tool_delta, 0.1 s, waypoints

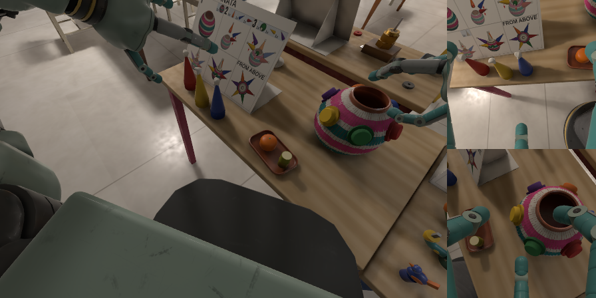R 326 230 298, -16 70 70, 92 36 -14, 79, tips 0 -48 147, 42 24 147, -41 24 146. L -92 192 377, 48 66 58, 85 -17 -50, 142, tips 0 82 147, 71 -41 147, -71 -41 147. Base. Head 20 56. Camera 511, 0 83 56, 100 0 0

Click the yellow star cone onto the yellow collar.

R501501500500500500501t500499500i500501500m500500500 L500500500500500500500t500499500i499501500m501501500 B500500501
